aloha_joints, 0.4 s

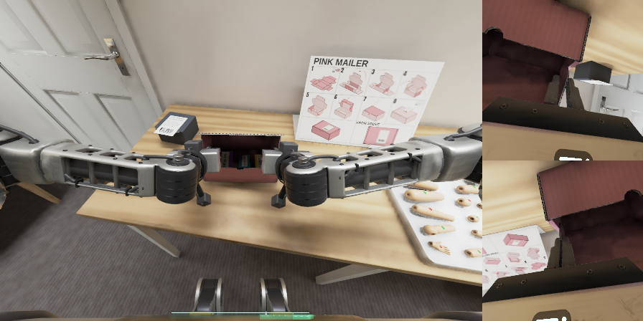R joints 77 37 -102 134 11 -95 102, 440 -104 916, 85 -1 -53, 2 100 2, 2. L joints 75 38 -100 134 11 -94 101, 443 106 917, 85 1 -53, -3 100 -3, 15. Torso joints 375. Base. Head 0 49. Camera 118 0 1246, 66 0 -75, 0 -100 0
[1.307, 0.665, -1.741, 2.335, 0.188, -1.644, 1.755, 0.14, 1.340, 0.654, -1.782, 2.343, 0.196, -1.650, 1.787, 0.02, 0.375, 0.000, 0.000, 0.000, 0.001, 0.849]

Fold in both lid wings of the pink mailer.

[1.316, 0.880, -1.587, 2.442, 0.503, -1.464, 1.679, 0.14, 1.342, 0.655, -1.778, 2.340, 0.209, -1.642, 1.784, 0.00, 0.375, 0.000, 0.000, 0.000, 0.001, 0.849]
